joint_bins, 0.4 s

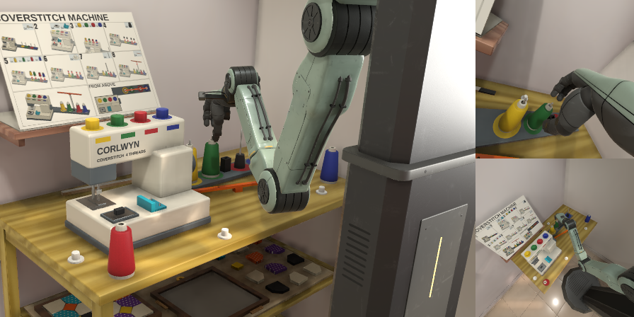R joints 16 17 114 -4 -76 6, 686 -171 186, 29 -9 -95, 88 -37 31, 60, tips 20 17 148, 31 96 150, 9 96 150, -14 49 79. Torso joints 594. Base. Camera -598 759 615, 74 -60 -31, -61 -79 6

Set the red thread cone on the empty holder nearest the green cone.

145 102 173 188 101 77 133 128 128 128 128 128 128 128 128 128 128 128 128 128 128 128 128
